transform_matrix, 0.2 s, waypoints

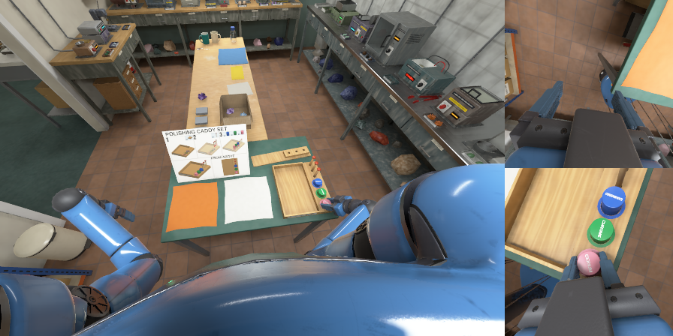R 328 -451 50, 49 24 -84, 43 -90 0, 40. L 410 493 156, 0 0 -100, 0 -100 0, 94. Base. Head -12 57. Camera 98 -14 869, 53 -11 -84, -21 -98 0
right matrix: 0.755 0.430 0.495 0.328 0.360 -0.903 0.236 -0.451 0.548 0.000 -0.837 0.050; gripper: 0.040
left matrix: 1.000 0.000 0.000 0.410 0.000 -1.000 0.000 0.493 0.000 0.000 -1.000 0.156; gripper: 0.094
base: 0.000 0.000 0.000
head: -0.210 0.996

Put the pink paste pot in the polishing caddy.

right matrix: 0.755 0.431 0.494 0.328 0.361 -0.903 0.235 -0.451 0.547 0.001 -0.837 0.048; gripper: 0.055
